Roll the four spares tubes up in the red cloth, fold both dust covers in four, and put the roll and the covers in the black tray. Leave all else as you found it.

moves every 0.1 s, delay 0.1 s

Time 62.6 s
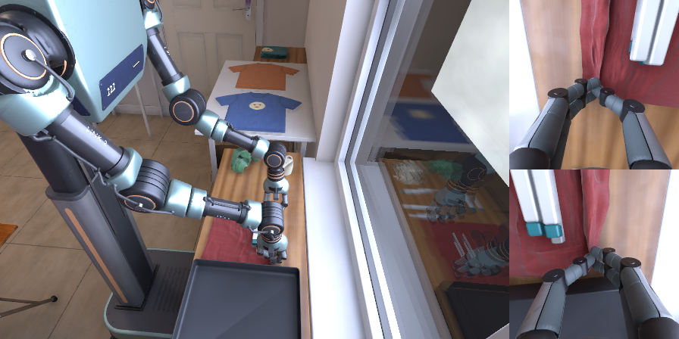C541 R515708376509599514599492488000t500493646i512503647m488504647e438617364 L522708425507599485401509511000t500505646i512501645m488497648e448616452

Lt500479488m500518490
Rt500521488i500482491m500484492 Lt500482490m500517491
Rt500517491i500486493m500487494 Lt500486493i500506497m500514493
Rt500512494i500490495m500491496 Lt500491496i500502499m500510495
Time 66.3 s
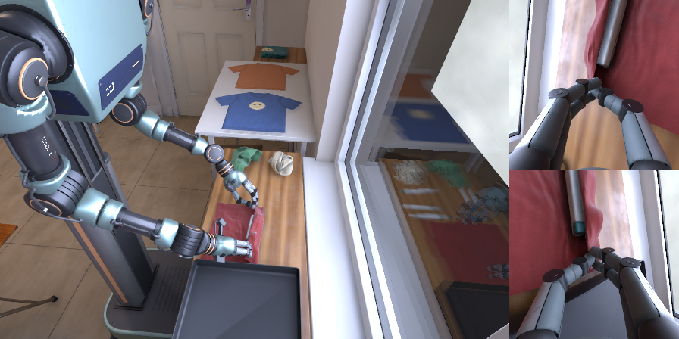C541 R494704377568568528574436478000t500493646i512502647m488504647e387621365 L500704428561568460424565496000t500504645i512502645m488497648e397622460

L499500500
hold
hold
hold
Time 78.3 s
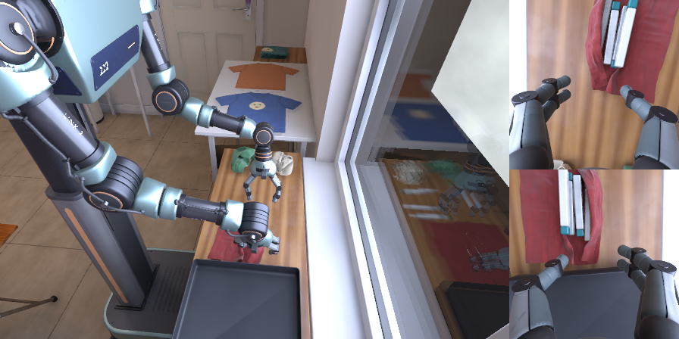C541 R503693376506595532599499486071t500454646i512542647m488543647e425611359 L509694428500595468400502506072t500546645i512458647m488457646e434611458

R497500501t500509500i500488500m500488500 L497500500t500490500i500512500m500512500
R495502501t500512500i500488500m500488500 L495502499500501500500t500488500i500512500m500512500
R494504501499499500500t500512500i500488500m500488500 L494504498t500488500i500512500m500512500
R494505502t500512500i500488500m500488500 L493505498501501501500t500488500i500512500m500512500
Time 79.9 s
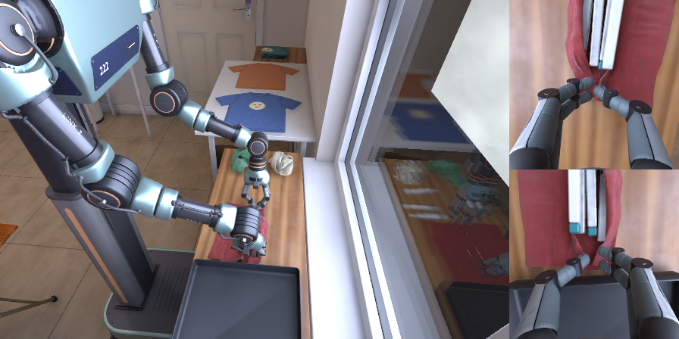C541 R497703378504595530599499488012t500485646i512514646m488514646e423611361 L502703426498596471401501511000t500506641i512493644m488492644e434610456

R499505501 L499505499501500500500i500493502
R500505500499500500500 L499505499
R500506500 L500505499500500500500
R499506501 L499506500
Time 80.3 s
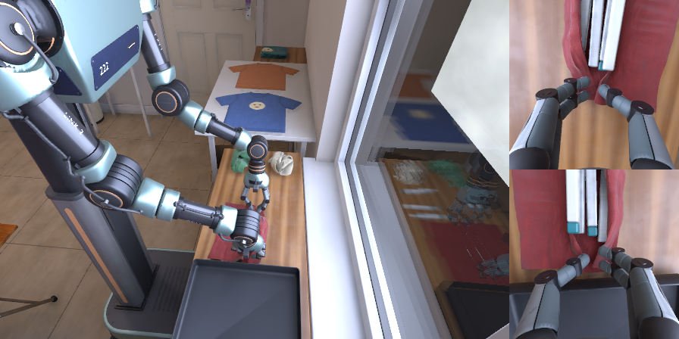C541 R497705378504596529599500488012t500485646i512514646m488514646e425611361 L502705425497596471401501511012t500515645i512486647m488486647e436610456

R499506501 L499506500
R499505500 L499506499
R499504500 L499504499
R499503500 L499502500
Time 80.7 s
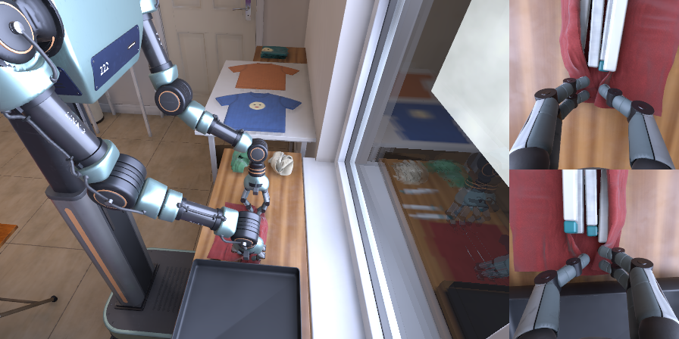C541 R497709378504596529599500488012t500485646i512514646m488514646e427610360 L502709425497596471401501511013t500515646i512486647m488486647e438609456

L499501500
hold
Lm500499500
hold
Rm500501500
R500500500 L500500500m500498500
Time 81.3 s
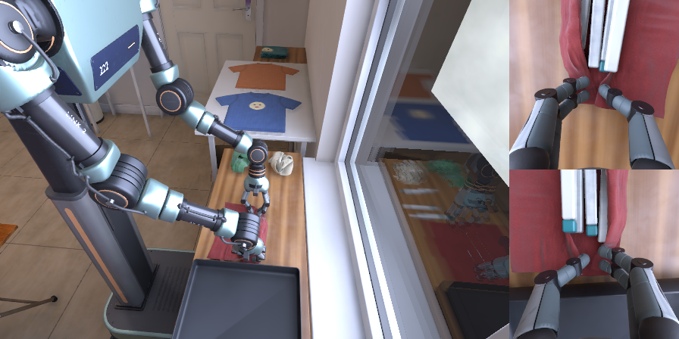C541 R497709378504596529599500488012t500485646i512514646m488514646e427610360 L502709425498596471401501511013t500516646i512486647m488486646e438609456

R502500500 L502500500
R504499500 L504499501m500498501
R505499499 L505499501
R505499499m500502501 L506499501
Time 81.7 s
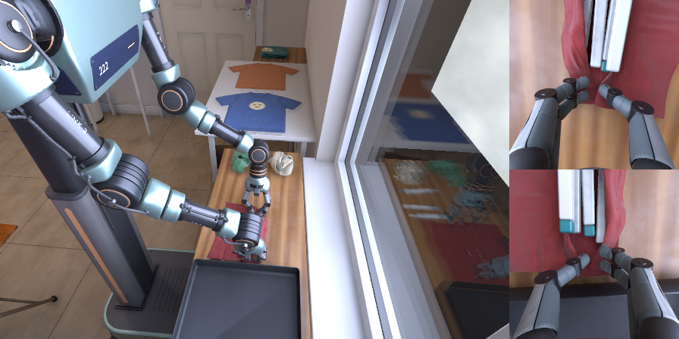C541 R498709378504596529599500488012t500485646i512514646m488514646e429610360 L504709425497596471401501511013t500516646i512486647m488486646e440609456

R505499499 L505499501501500500500m500498501
R505499499 L505499500
R505499499499499501500 L505499500
R505499499 L505500500m500498501
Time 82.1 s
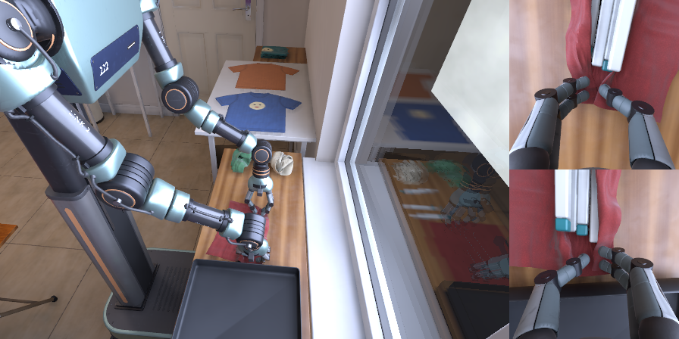C541 R501709377503596528599500489012t500485646i512514646m488514646e433609359 L506709425497596472401500511013t500516646i512486647m488486646e444608456

R505499500 L505500501
R505500499 L506499501501500500500
R505500499 L505499501
R504499499m500502501 L504500500
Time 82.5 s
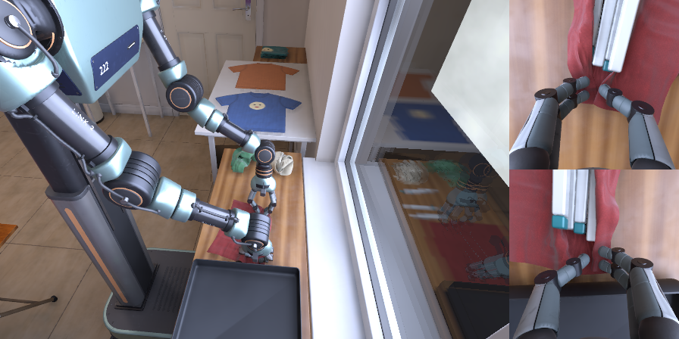C541 R503709377503596528599500489012t500485646i512514646m488514646e436607359 L509709425497596473401500511013t500516646i512486647m488486647e447606456

R502499499 L503500500
hold
R500500500m500503501
Lm500497502
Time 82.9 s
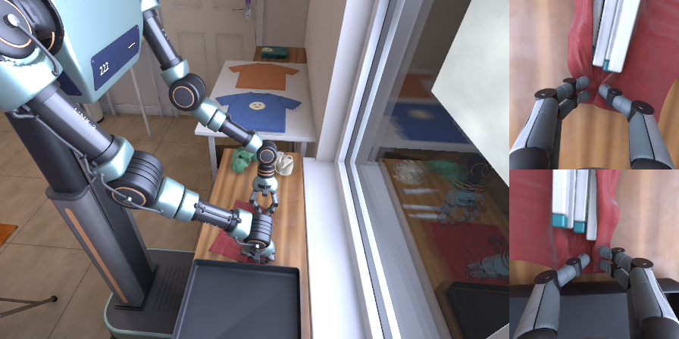C541 R504709377503596528599500489012t500485646i512514646m488514646e437607359 L510709425497596473401500511013t500516646i512486647m488486647e449605456

hold
Lm500496501
Rt500499500i500501500m500504502
R499498500500500499500t500491500i500510500m500513501 L499499501t500509500i500491500m500486501
R499496500500501498500t500483500i500518500m500525501 L499497501499500498500t500517500i500483500m500475500
R499494501501501496500t500483500i500517500m500527499 L499493500498500496500t500517500i500483500m500473499
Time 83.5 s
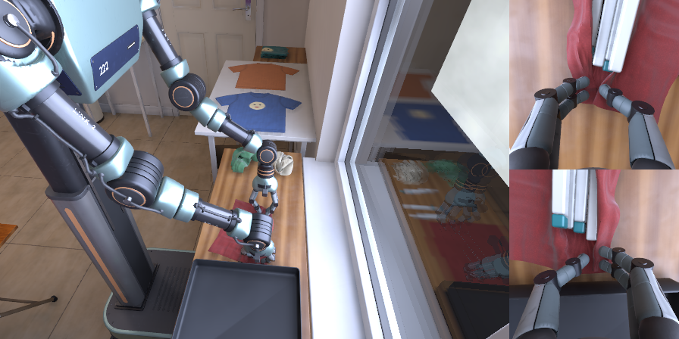C541 R504708377504596528599499488029t500477646i512522647m488524647e436608359 L510709425498596472401502511029t500523646i512479647m488476647e447606456

R498490501502501495500m500522498 L498490500497499495500m500484499
R497487501502501494500m500504499 L498487500497499494500m500499500
R498485501502500494500m500494500 L498485500497499494500m500506500
R499484502503500494500 L499483497496499494500
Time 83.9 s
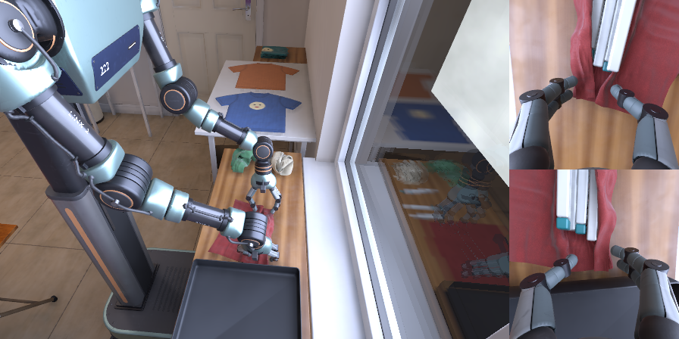C541 R504704377512595530599492487054t500466646i512532647m488541646e426610360 L510704425506595469401509510052t500534646i512468647m488462647e437610457

R500483503504501494500m500494500 L500483496495500495500
R500484503504501495500 L500484496496500496500
R501486503503500497500m500498500 L500486497497500497500
R500491502502500498500 L499491497497500498500
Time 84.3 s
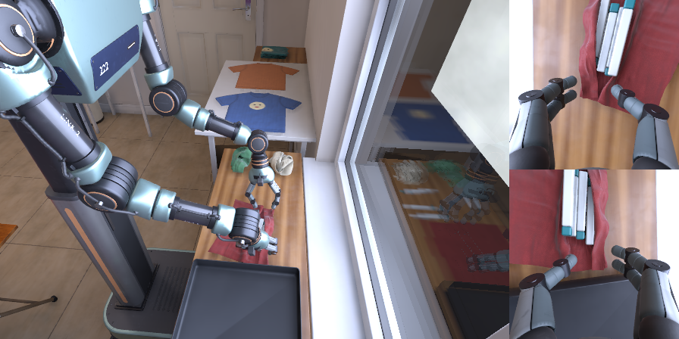C541 R504698378519592535598485486051t500466646i512533647m488534646e420612360 L510697424512592463402516508050t500534646i512467647m488466647e431611457

hold
R499499501
L500499501
hold
hold
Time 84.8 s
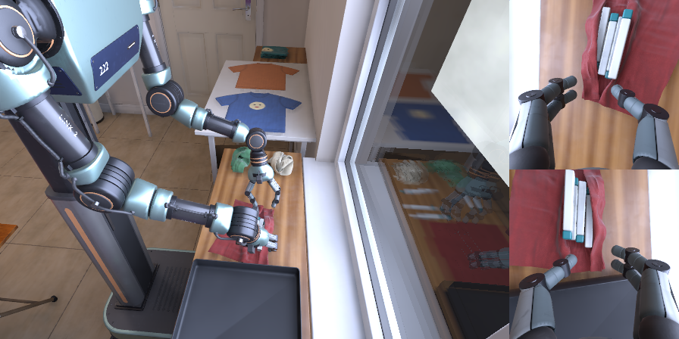C541 R505696379520591536598484486050t500466646i512533647m488533647e419612360 L510696423513591461402517508050t500534646i512467647m488466647e430611458

R499500500 L499500500
R499504500e501505500 L499504500e500505499
R499511500e501512500 L499511500e500512499
R499514500e501515500 L499514500e500515499
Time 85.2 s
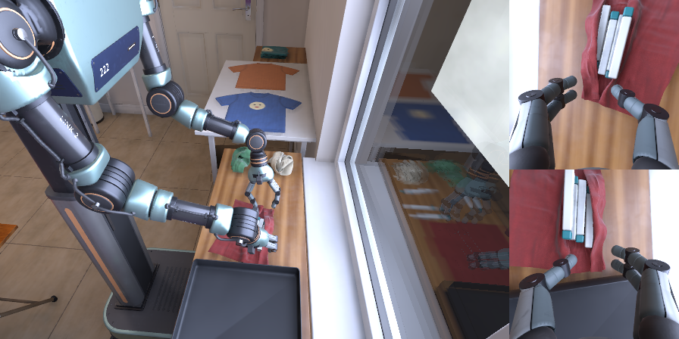C541 R505699379520591536598484486050t500466646i512533647m488533647e419614360 L510699423513591461402517508050t500534646i512467647m488466647e430614458

R500510500e501512500 L500510500e500512499
hold
hold
R498499500
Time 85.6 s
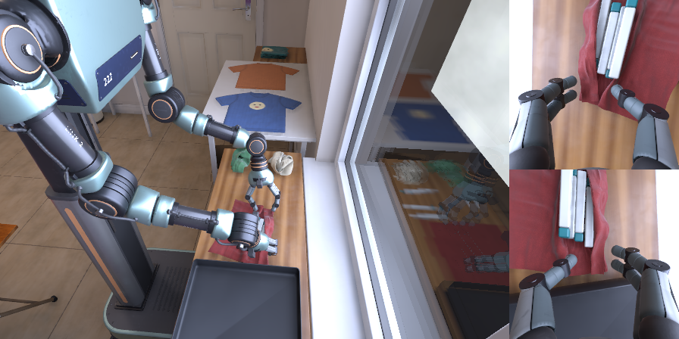C541 R505701379520591536598484486050t500466646i512533647m488533647e419617360 L510701423513591461402517508050t500534646i512467647m488466647e430617458

hold
hold
R504501500500500498500 L503501499500499498500
R508502500500501496500 L507502499500499496500
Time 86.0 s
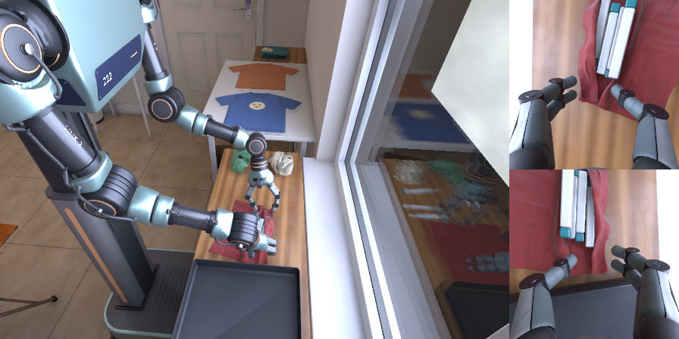C541 R505702379521591536597483486050t500466646i512533647m488533647e420617360 L511702423514591461402518507050t500534646i512467647m488466647e430617458

R509503499499501496500 L508503498500499495500
R508505500499501496500 L508504498500499495500
R505505501500501496500 L505505498
R501506501500500497500 L501506498500500498500
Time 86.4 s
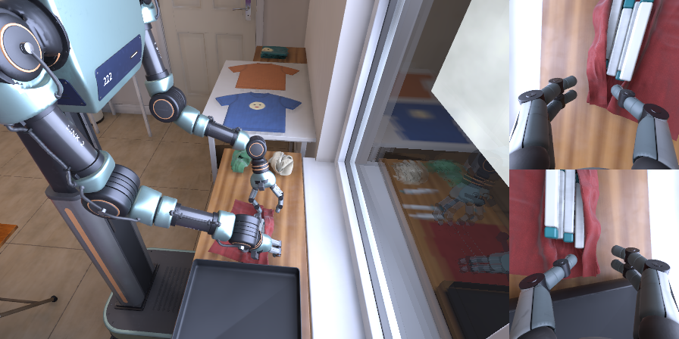C541 R509704379527590535596477484050t500466646i512533647m488533647e421617360 L514704422520590461403525506050t500534646i512467647m488466647e432616457

R499506501499500498500 L499506499
R499505501 L498506499501499499500
R499505501499500500500 L499505499
R500503501499500500500 L499504499
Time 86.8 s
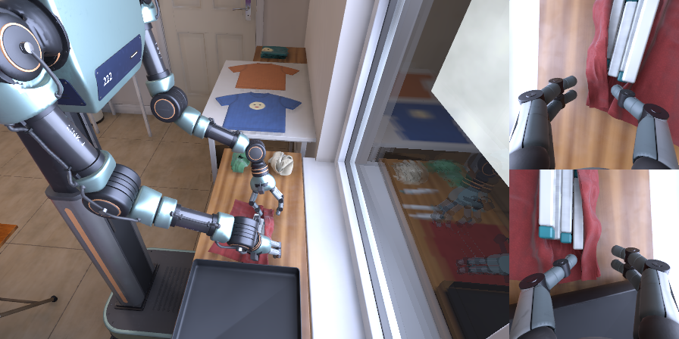C541 R509707379528590533596475485050t500466646i512533647m488533647e422617360 L514707422522590462404526506050t500534646i512467647m488466647e432616457

R499501501 L500501500
hold
hold
R499499500
hold
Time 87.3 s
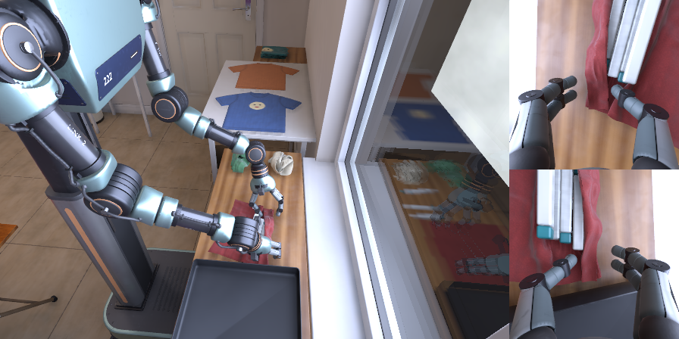C541 R509707379528590533596475485050t500466646i512533647m488533647e422617361 L514707421522590462404526506050t500534646i512467647m488466647e433616457

hold
R501499500 L501499500501500499500
R503499500 L503499500
R505499499499501499500 L505499500500500499500
R507499499499501498500 L507499500500500498500
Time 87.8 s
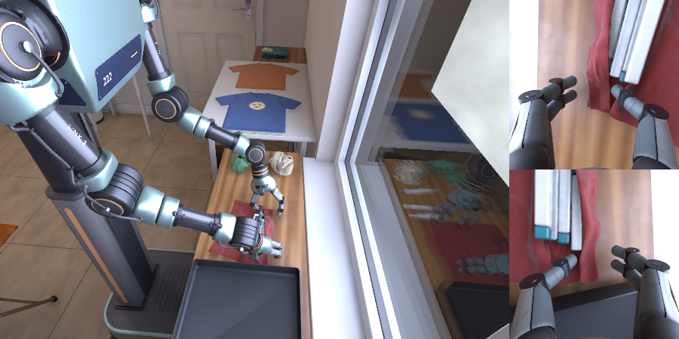C541 R511707379529590532595474484050t500466646i512533647m488533647e424617360 L516707421523590463404527506050t500534646i512467647m488466647e434616457

R508498499499500498500 L508498500
R508498499499500498500 L508498500501499498500
R508499499 L508498500
R508499499500501498500 L507499500500500498500
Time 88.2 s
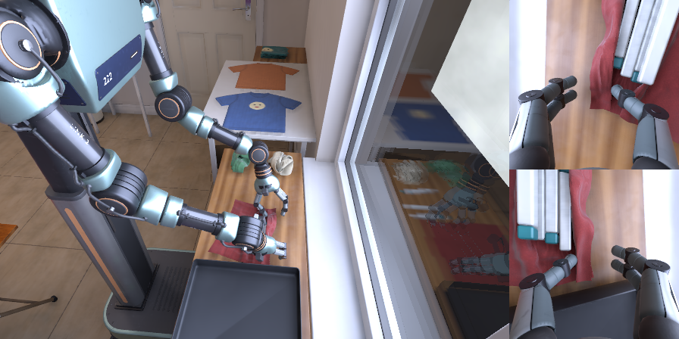C541 R515707378532590531595472484050t500466646i512533647m488533647e426616360 L520707421526590464405529505050t500534646i512467647m488466647e437615456

R508498499499501498500 L508499500500500498500
R506499499 L507498500501499498500
R507498500499500498500 L507498500
R508498499 L507499500500500498500
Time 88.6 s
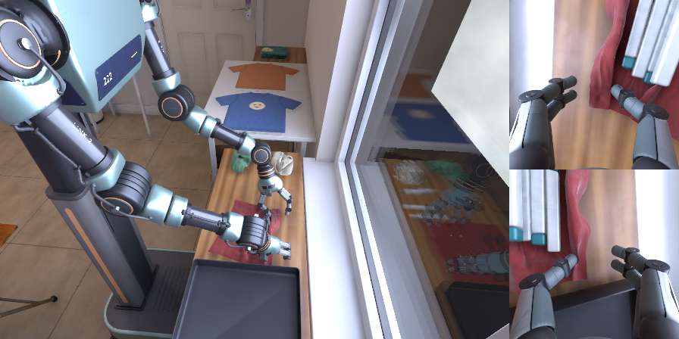C541 R518707378534589530594469484050t500466646i512533647m488533647e429615360 L524707421528589465405532505050t500534646i512467647m488466647e439614456

R508499500500500498500 L508498500500500498500
R508499499499501498500 L507498500
R505499499 L506499500501500499500
R503499500 L504499500501500498500
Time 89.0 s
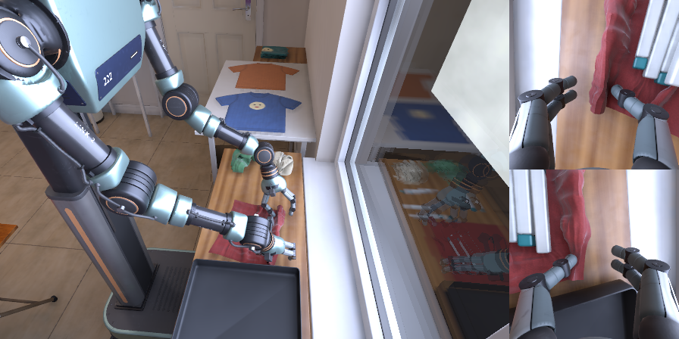C541 R522707377536589529593468484050t500466646i512533647m488533647e432614360 L527707421530589465406534505050t500534646i512467647m488466647e443613456

R501499500500500499500
hold
L499499500
Rt500501500
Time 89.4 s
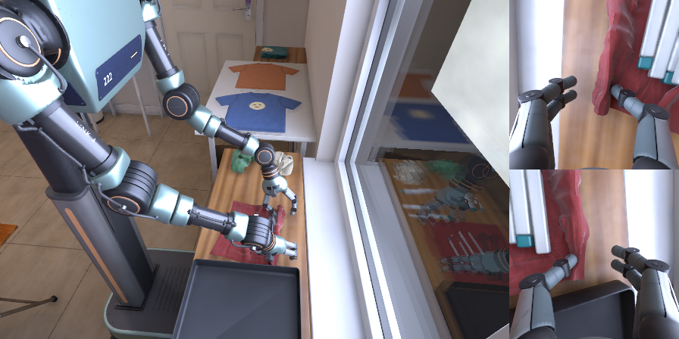C541 R522707377537589529593467484050t500466646i512533647m488533647e432614360 L527707421531589466406534505050t500534646i512467647m488466647e443613456

R500499500 L501499500
R504499499499500499500 L504499500500499499500
R509499499498500498500 L508499500501499498500
R513499499498501497500 L512499500502499497500
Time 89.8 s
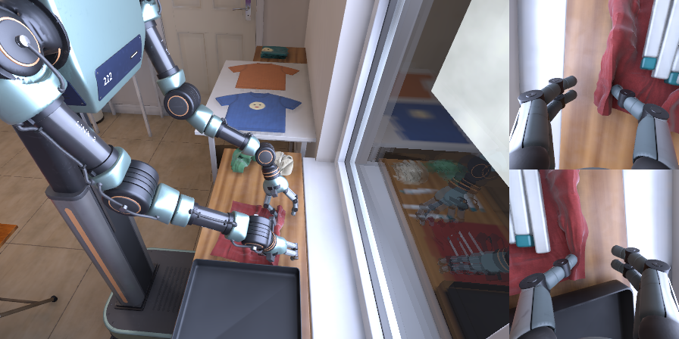C541 R524707377538588527593466484050t500466646i512533647m488533647e434613360 L529707421532588466407536505050t500534646i512467647m488466647e445613456

R515499498498501496500 L516499500502499496500
R516499498498501496500 L516499500502499496500
R514500498498501496500 L514499500501499496500
R512499498498501497500t500499500 L512499501501499496500
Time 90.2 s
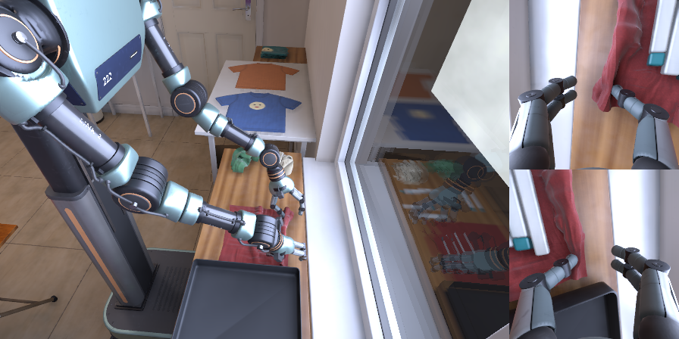C541 R531707376543587524590460483049t500467645i512533647m488533647e440611359 L536706421538587469409541504050t500534646i512467647m488466647e451610455

R510499498498501497500 L511499501501500496500
R509499499498501497500 L510499501501500497500
R508499499 L508499501501499498500
R507500498499500498500 L507500501501499498500
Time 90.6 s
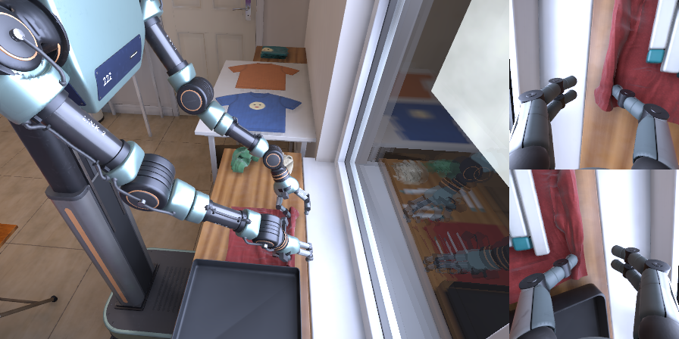C541 R536706375546586521589457483049t500467645i512533647m488533647e444609359 L541706421542586471411545504050t500534645i512467647m488466647e456607455

R506499498t500498500 L506499501
R504499498499500498500 L504499501500500498500t500501500
R503499498 L504499502
R502499498 L502499502
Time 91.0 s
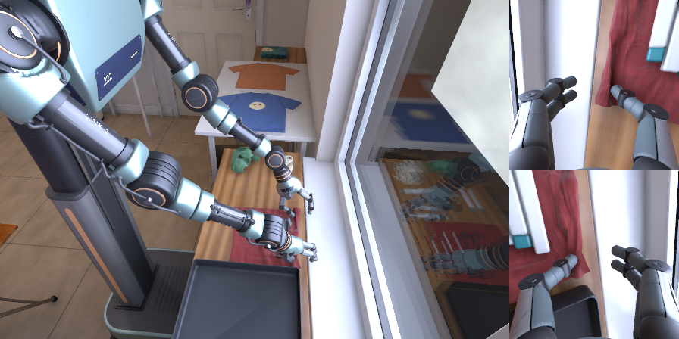C541 R538706374548585521588455484050t500466645i512533647m488533647e447607359 L544706421543585471411546504050t500534645i512467647m488466647e459605455

R502498499 L501498502501500499500
R501498499 L501498501
R499497499500500499500 L500497500
R498495499 L498495501499500500500
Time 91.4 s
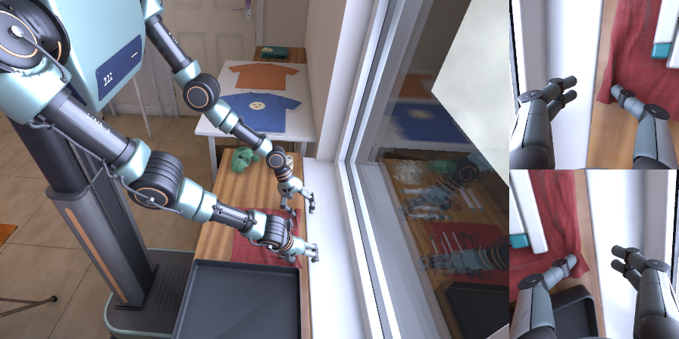C541 R539706374548585521588454484051t500465645i512533647m488533647e447607358 L545706422544585471412547504050t500534645i512467647m488466647e460605455

R495492499501500500500t500501500 L495491502
R493486500502500501500 L492486502499500501500
R490483500502499502500 L490483502498501502500
R491485500502499502500 L491484501498501502500
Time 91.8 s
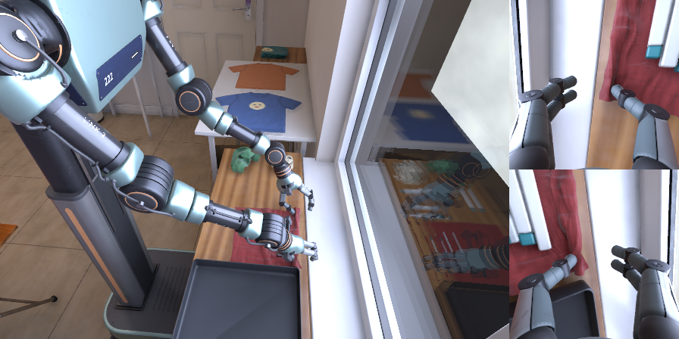C541 R536701374547585523588456483050t500465645i512533647m488533647e440611359 L542701423542585469411545504050t500534645i512467647m488466647e450610456

R493489500 L493488501
R496494500
hold
L500499500
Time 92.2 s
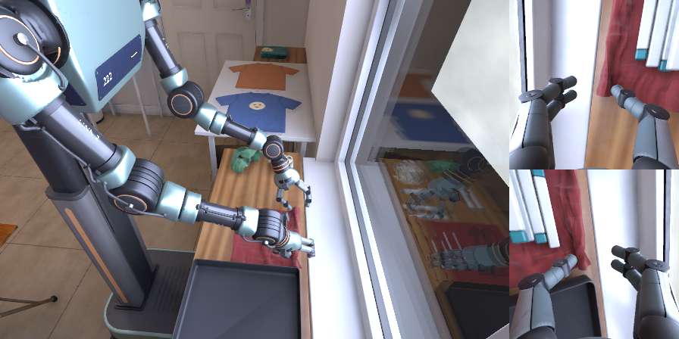C541 R535698374546586524589457483050t500466645i512533647m488533647e436613359 L540698423541586469410544504051t500534645i512467647m488466647e447612456

hold
hold
hold
L498498501
hold
